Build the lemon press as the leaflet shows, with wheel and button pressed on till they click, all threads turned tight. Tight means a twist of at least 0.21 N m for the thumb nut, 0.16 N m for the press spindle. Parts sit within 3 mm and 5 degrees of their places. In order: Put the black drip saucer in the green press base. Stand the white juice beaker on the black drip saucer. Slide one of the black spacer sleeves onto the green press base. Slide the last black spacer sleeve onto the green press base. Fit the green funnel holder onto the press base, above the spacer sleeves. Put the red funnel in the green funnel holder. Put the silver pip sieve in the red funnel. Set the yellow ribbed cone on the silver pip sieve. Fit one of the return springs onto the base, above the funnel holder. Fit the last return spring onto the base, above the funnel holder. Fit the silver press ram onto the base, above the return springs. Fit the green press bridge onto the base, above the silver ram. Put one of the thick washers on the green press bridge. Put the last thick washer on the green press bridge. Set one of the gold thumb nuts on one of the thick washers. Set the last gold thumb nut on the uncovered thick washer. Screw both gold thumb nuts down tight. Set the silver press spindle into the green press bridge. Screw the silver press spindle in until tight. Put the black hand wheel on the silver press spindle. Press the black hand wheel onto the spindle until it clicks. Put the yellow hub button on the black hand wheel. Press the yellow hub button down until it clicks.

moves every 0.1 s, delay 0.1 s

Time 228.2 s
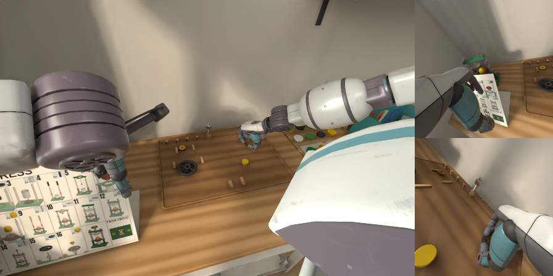C542 R543659417498600504440496580009t524536633i526576635m509554593e632535340 L443588313500600500578500438046t521488653i521397655m508446593e373508230 E448542

Rt500504500i501495500
R500502501t500499500i500499500
R500502500t500501499i500498499m500500499
Rt500503498i500498498m500499496
R500501500t500504499i500496499
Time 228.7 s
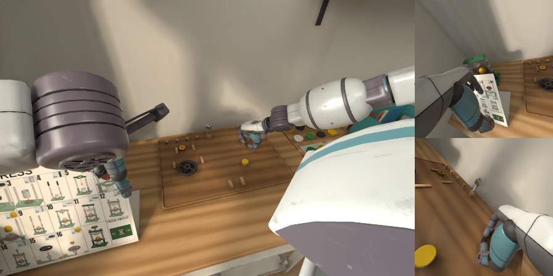C542 R543659417498600504440496580007t524536633i527574635m509554592e631535340 L443588313500600500578500438046t521488653i521397655m508446593e373508230 E448542

Rm500500496
Rm500500496
hold
Ri501496498m500500496
